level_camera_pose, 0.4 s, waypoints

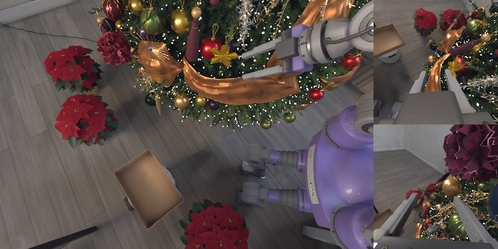R 208 70 419, -85 43 32, 29 -13 95, 80. L 171 359 307, -49 80 34, -9 -43 90, 40. Camera 1356, 5 93 38, 100 -5 0
R552518355415543532529487595080 L543590327451580534491457590040

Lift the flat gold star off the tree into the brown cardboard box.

L546594343443579523520487597040
